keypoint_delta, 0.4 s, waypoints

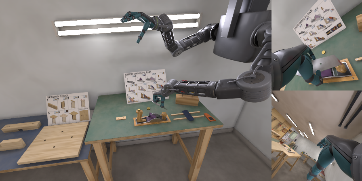R -19 29 665, -70 57 -43, -49 -82 -30, 96, tips 15 -12 123, 21 106 124, 4 106 125, -13 107 122. L 137 532 749, -14 99 -5, 42 1 -91, 28, tips 17 -18 107, 16 -76 108, 6 -45 63, -10 -43 56. Base. Camera 680, -3 47 88, 100 5 0

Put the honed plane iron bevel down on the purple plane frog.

R500500500t500500500i500500500m500500500r500500500 L455505488472498517502499494t500491498i501508497m500500500r500500501
